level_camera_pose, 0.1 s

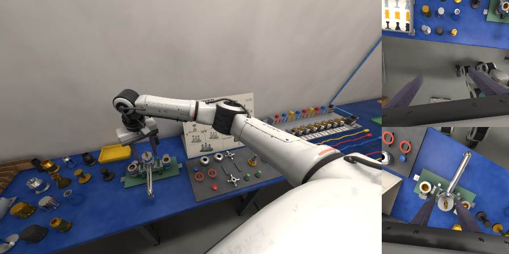R -187 444 337, 0 100 0, -83 0 -55, 57. L -436 266 -48, 0 100 0, 87 0 50, 128. Base. Head -30 40. Camera 577, 0 64 77, 100 0 0
R453611334500600500417500445057 L391566238500600500587500550128 B500500500 E500500

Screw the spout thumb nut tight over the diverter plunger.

R453611334500600500453500412057 E501500
